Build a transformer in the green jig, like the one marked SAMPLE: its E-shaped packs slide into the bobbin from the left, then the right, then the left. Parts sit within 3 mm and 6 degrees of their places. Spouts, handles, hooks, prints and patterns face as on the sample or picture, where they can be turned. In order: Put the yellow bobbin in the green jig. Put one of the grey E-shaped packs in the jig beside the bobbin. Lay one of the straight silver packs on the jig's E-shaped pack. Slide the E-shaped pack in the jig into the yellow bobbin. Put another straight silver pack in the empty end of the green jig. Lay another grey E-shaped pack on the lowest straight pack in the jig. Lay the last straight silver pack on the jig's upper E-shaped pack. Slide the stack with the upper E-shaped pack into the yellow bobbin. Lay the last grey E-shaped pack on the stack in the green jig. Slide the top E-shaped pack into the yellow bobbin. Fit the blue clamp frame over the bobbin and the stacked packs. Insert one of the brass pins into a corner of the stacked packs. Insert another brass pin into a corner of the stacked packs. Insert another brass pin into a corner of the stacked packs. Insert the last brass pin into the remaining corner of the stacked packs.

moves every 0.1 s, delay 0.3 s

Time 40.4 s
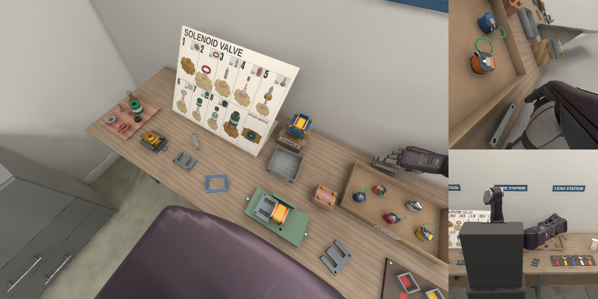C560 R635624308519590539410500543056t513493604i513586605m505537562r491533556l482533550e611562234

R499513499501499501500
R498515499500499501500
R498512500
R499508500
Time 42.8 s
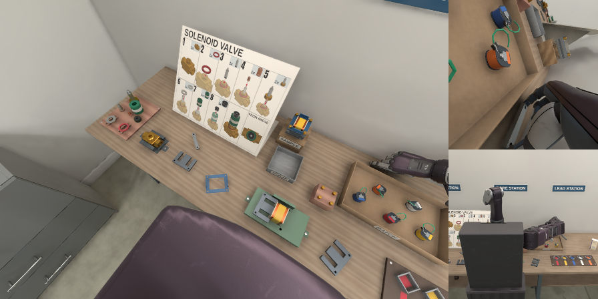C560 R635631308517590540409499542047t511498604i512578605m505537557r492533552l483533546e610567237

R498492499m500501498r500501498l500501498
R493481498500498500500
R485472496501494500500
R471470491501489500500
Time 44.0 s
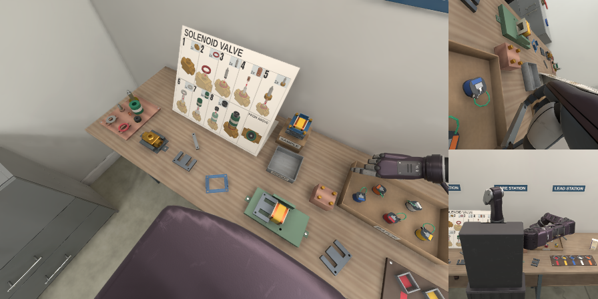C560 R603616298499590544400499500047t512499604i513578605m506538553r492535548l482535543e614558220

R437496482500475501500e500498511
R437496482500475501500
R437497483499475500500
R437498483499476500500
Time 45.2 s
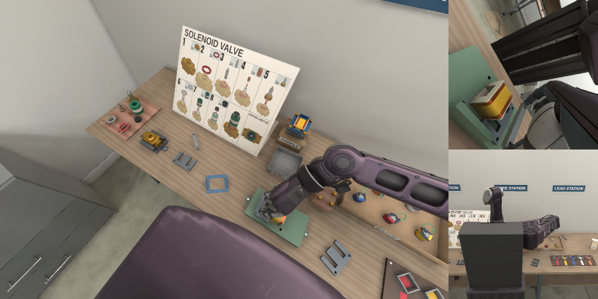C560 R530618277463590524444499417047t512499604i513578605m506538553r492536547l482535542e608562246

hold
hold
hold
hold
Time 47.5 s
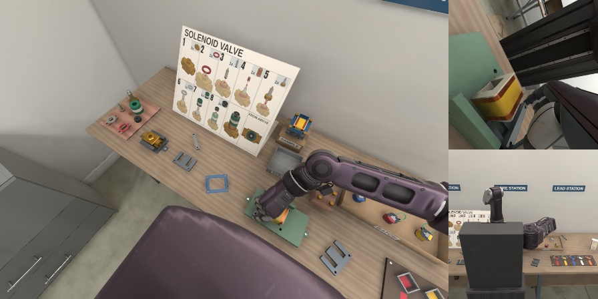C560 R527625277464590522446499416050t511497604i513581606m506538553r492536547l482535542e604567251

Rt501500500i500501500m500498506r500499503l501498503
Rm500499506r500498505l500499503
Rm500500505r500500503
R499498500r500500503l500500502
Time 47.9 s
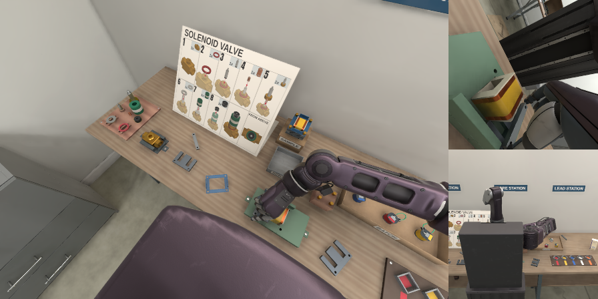C560 R527625277464590522446499416055t511493604i513584605m506537555r492536549l482534544e604567251

R499495500r500500503
R499492500m500500501r500500502
R499490500l500500501
R499492500r500500501l500500501
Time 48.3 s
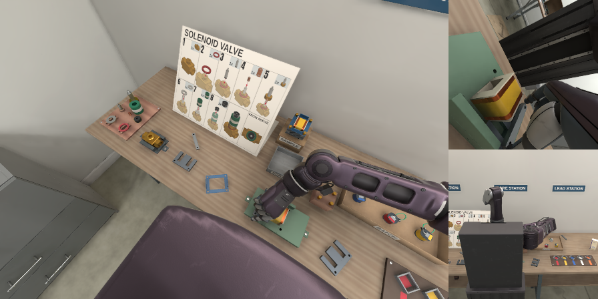C560 R527624277464590522446499416054t512494604i513585605m506537561r492535553l482533547e604567251

Rl500500501
Rl500499502
hold
hold
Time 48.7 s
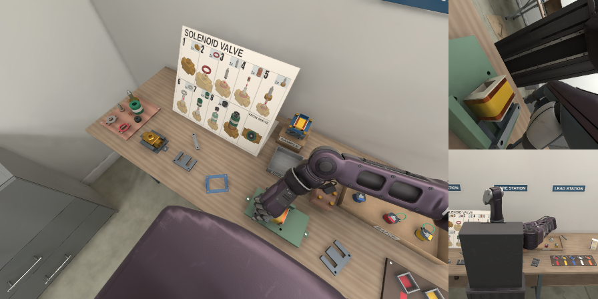C560 R527621277464590522446499416054t512494604i513585605m506536562r492535555l482533548e605566251

R498497500499501498500t501513500i500489500e499493505
R497494501497502495500
R494492504493504489500t500511500i500490500
R490493507488507483500t500510500i500491500
R487499509483509477500t500512500i500489500
R486505510481510474500t500511500
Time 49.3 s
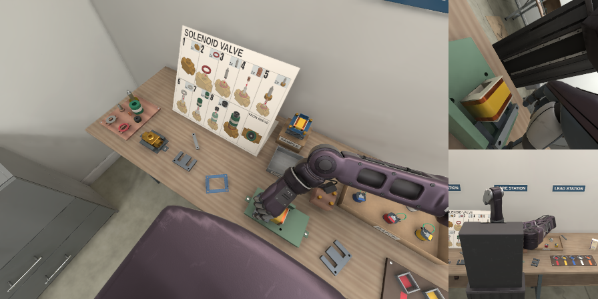C560 R526620277465591522446499416045t513500605i513578606m506536562r492534555l482532550e604563253

R489511509485509478500t500502500e466494537
R492514506489507485500t500504499i500494499e473500525
R496514502494504492500t500502500i500495500
R498512500t500504500
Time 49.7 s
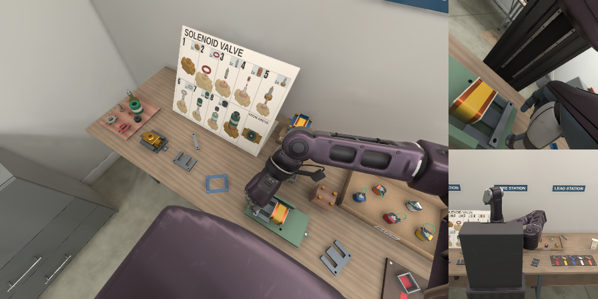C560 R523620279497600502436499423022t513515605i513564606m506536562r492534555l482532550e593558270

R499507500t500502500i500497500
Rt500508498i501491498m500500498r500500499l501501499
Rt500501500i500500499m499500500r500499500l501500500
Ri500502500
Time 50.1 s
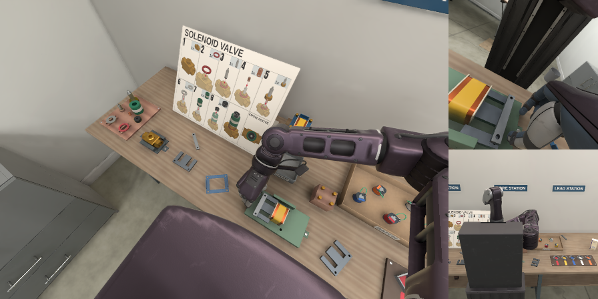C560 R522625280511599491431501428016t513518605i513559606m506536562r492534555l482532550e586559276

hold
R501499499500499500500m500500501
R503499497500497500500
R506500494500494500500
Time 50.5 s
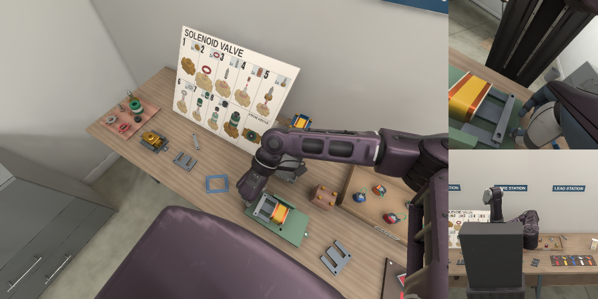C560 R522626281511599491431501428012t513522604i513556605m505536562r492534555l482533550e586559276

R509500492501492499500
R511500492501492499500e503495498
R511500491501492499500e503490499
R511501491500492499500e502489500
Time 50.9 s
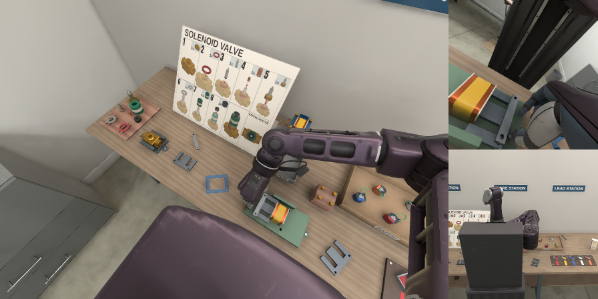C560 R523626280511599492433501426014t513521605i513558605m505536562r492533555l483532550e587559276

R510500492500493499500e503490499
R508500494500496500500t502500500e503494498
R506500496e504496497
R504500497t503499500
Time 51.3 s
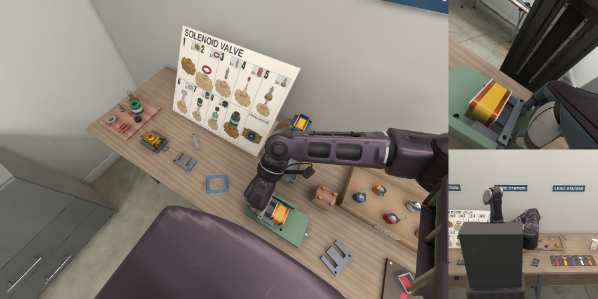C560 R528626276513599495444503418014t511520604i513558605m505536562r492533555l483532550e588556275

hold
R498501501i499500500
R494501503
R493500504
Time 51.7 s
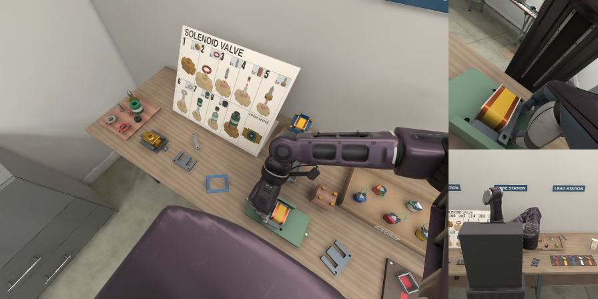C560 R530626274513599495447503416014t511521604i513558605m505536562r492533555l483532550e589554274

Rt499500500i500500501
Ri501500500
hold
hold
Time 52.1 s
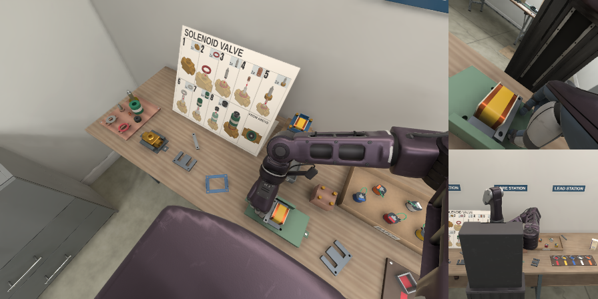C560 R529626275513599495447503416015t514520604i512558605m505536562r492533555l483532550e588554275

Rt500499500i500502500
Rt499493501i501506501m500499508
Rt500484502i501516502m499510528
Rt500475500i504524500m498535540
Rt501479498i505523498m500547533
Rt500485497i505512498m501539515
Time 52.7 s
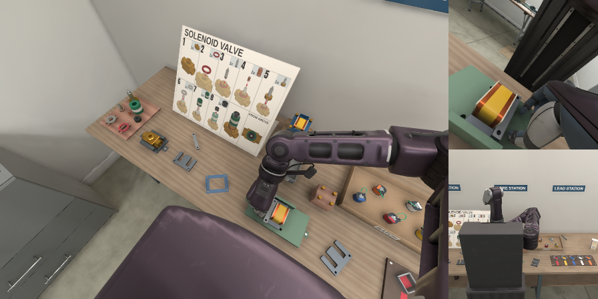C560 R529626275513599495446503416017t513519605i513560605m505536564r492533555l483532550e588554276

Rt500492498i503507498m502520502
Rm501512499
Rm501511499
Rm500507500
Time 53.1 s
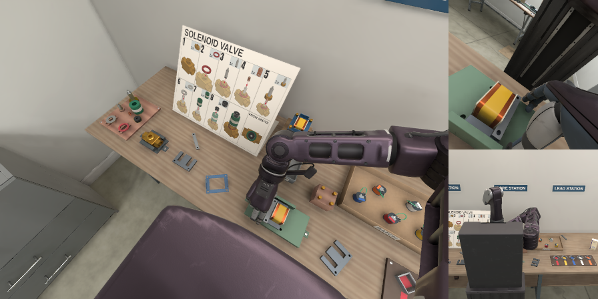C560 R529626275513599495446503416074t513494604i518586605m504576605r492533555l483532550e588554276

Rm500503501
R499496500t500511501i500485501m500487500
R499491500m500487500
R502483500500502500500t500514501i500487501m500489500
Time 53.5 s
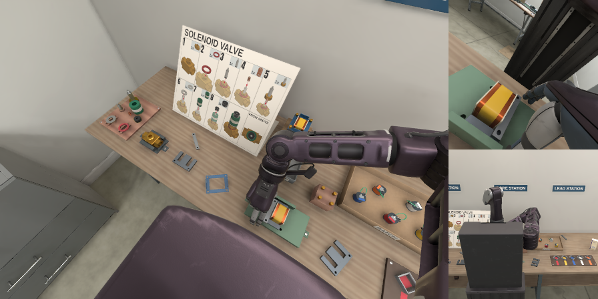C560 R529626275513599495446503416081t513490603i519589604m506591605r492533555l483532550e588554275

R508475500500507500500t500512500i500489500m500488500
R520473499500517500500t500512500i500488500m500488500
R534479499501529500500t500512500m500488500e539481455
R546487499501539501500t500511500i500490500m500488500e545485438
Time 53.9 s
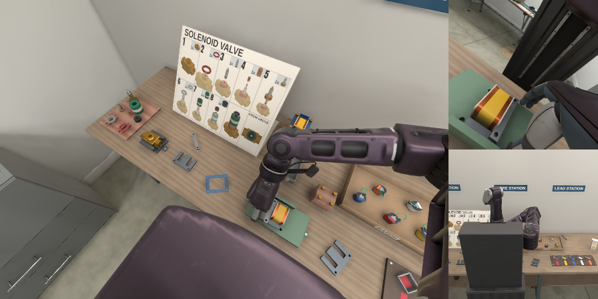C560 R529622275513599495446503416063t513501605i519575605m505579605r492533555l483532550e589552275

R551495499501544501500t500510500i500495500m500490500
R554499498501547501500t500503500i500495500m500495500
R554501498501547500500t500504500m500497500
R554501498501547500500t500503499i500496499m500498499
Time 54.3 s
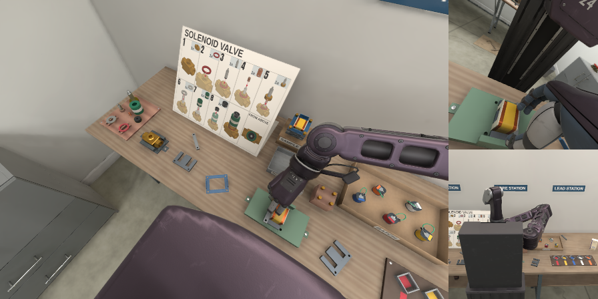C560 R539614275511599493424504436039t513513605i519563605m505566605r492533555l483532550e603545258

R554502498501547500500t500502500i500499500m500498500
R555502498502547499500m500499500
R555501498502547499500
R555501499501547499500
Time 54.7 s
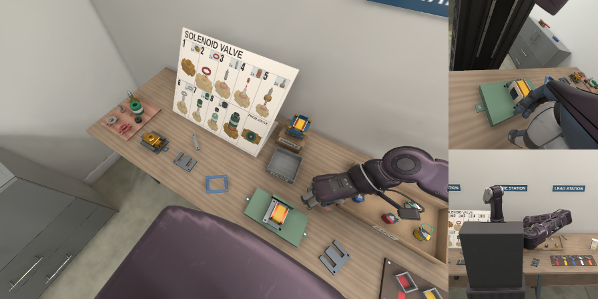C560 R564615275502599489400502505024t513521605i519557605m505558605r492533555l483532550e614547226

R553501499501546499500
R554502499501547498500
R553502498501547498500
R554502498501547498500
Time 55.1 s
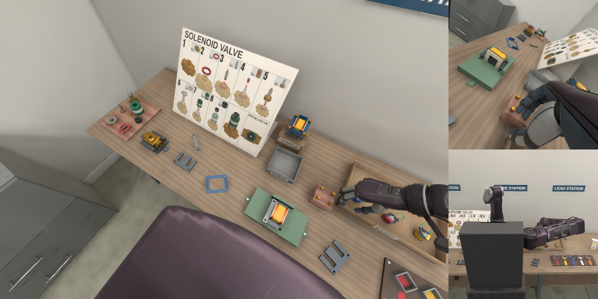C560 R587616274495600492426502567023t513521605i519557606m505557605r492533555l483532550e613549202

R553501499501547498500
R553501499500547497500
R553501500499547497500
R554501500499547497500
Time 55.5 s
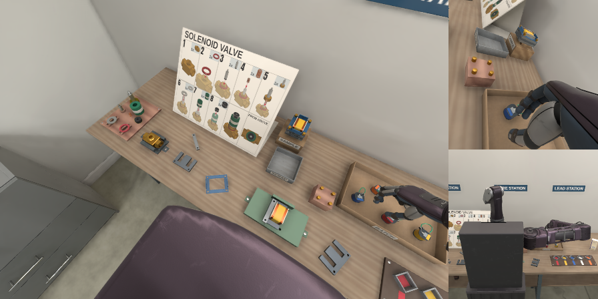C560 R610617273493600498484501599023t513521605i519557606m505557605r492533555l483532550e609551190

R554501500499547497500
R554502500499547498500
R553501501499547498500
R553502501498547497500
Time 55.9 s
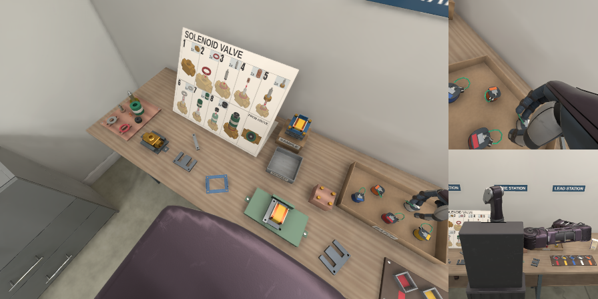C560 R629617272495600500542502591023t513521605i519557606m505557605r492533555l483532550e609551190

R553502502498548497500e510495550
R548507502498543498500e507497555
R540510502498536498500e503504553
R526515501498524499500e500511541
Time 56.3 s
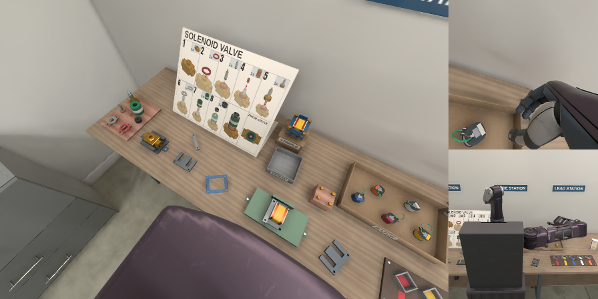C560 R655618271498600502593501537023t513521605i519557606m505557605r492533555l483532550e612551201

R513514501499513499500
R503510502499505499500
hold
R498500501
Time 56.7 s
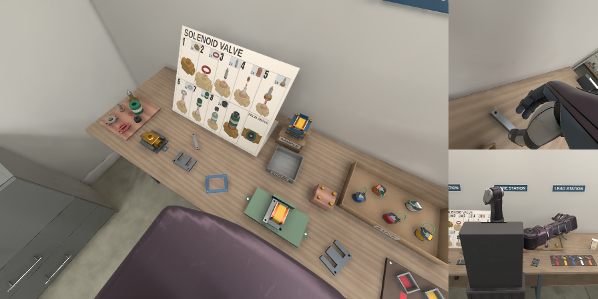C560 R672622271499600501599501486023t513521605i519557606m505557605r492533555l483532550e614551220

hold
hold
hold
hold
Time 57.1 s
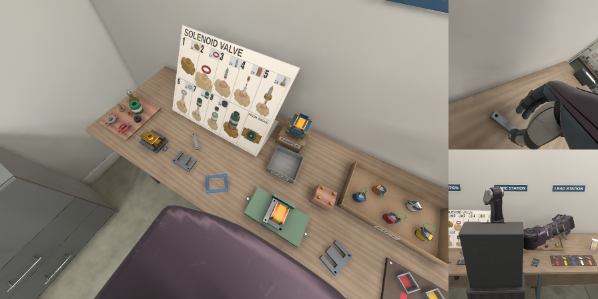C560 R673624271500600500598500482023t513521605i519557606m505557605r492533555l483532550e614553224

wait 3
R499502500
R499507499
R498512499
R498514499
R499512500
R499508499
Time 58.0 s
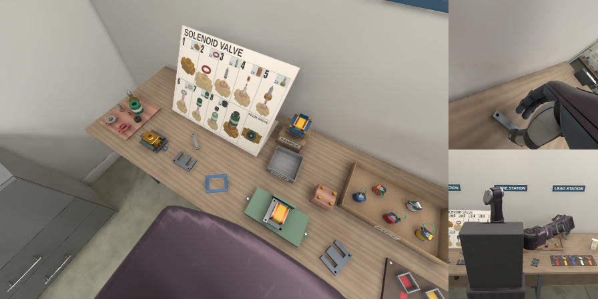C560 R673626271500600500598500482023t513521605i519557606m505557605r492533555l483532550e614554224

hold
hold
R499501500
hold
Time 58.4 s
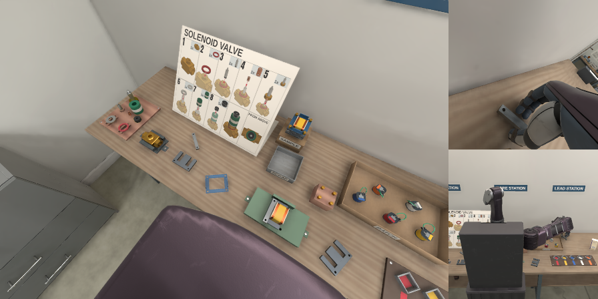C560 R673631271500600500598500482023t513521605i519557606m505557605r492533555l483532550e613556225

hold
Rt500505500i500494500m500495500
hold
Rt500506500i500494500m500495500
Rt500507500i500494500m500495500
Rt500507499i500494499m500495500
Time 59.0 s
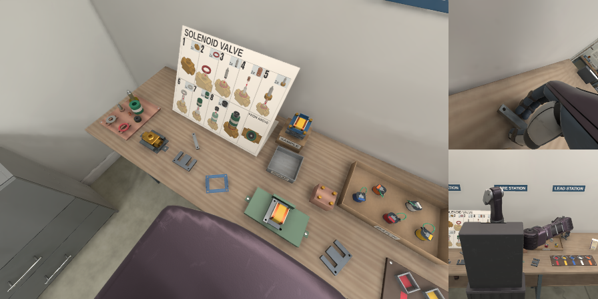C560 R673631271500600500598500482020t513522605i520554606m505555605r492533555l483532550e614556226

Rt500508499i500493499m500495500
Rt500504499i500499500m500495500
Rt500507498i500498499m500499499
Rt501511497i499496499m500497498r500501499l500501499
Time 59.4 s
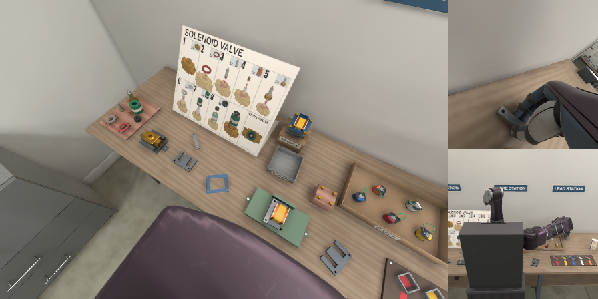C560 R673631271500600500598500482010t512526605i520548606m505549605r492533555l483532550e614556225

Rt501516495i499494498m499496497r500500497l500500498
hold
Ri499493497m499494497l500500498
Rr500500498l501500498
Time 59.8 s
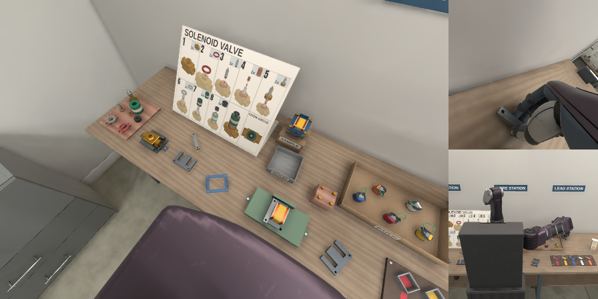C560 R673631271500600500598500482009t512526605i520548606m506548605r492534555l482533550e614556225

Rr500500498
Rr500500498l501500498
R499500499
R499497499500499500500r499500498l500500498
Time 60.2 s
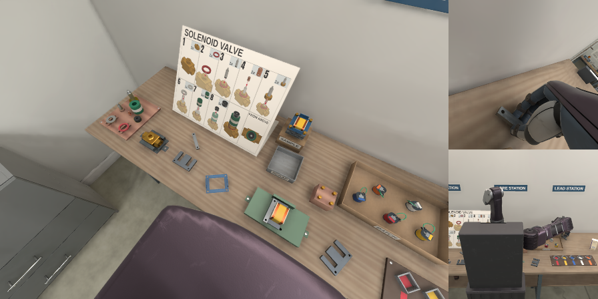C560 R673631271500600500598500482007t512527605i521547605m505548605r492533551l483533547e614556225

R499491500
R497481501500496500500
R492473503500491500500t502515496r500501499l500501499
R485471505500482500500
R479474507500473500500e501485470
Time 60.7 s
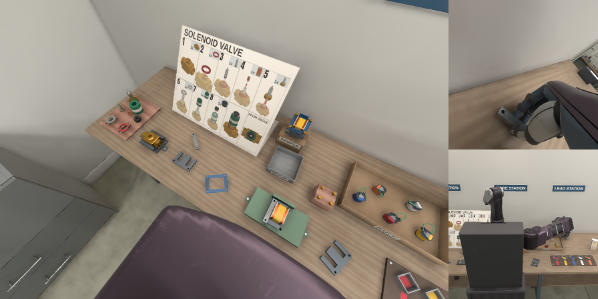C560 R673630271500600500599500483007t512528605i521547605m505548605r492533549l483533545e613556224

R475481509500466500500e500488469
R473488510500464500500r500501499l500501499e498494472
R478494509500471500500e498499480
R485497506500480500500e499500487
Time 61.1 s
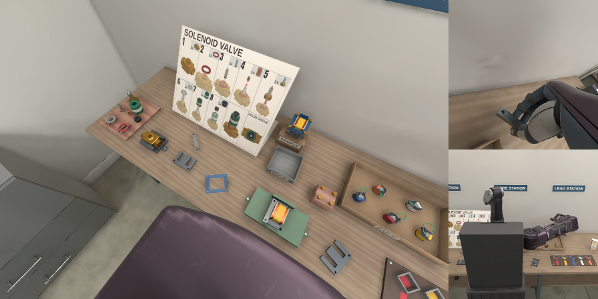C560 R668619273500600500600500507007t512528605i521547605m505548605r492534548l482534544e614550215

R492499503500489500500e499500494
Re500500497
Rt503515495i498493497r500501499
hold
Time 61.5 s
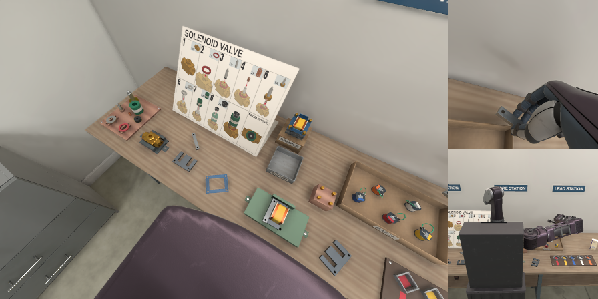C560 R659616276500600500589500546007t512528605i521547605m505548605r492535548l482535543e613549207

R499499500
B497501500
B490506500
B481512500
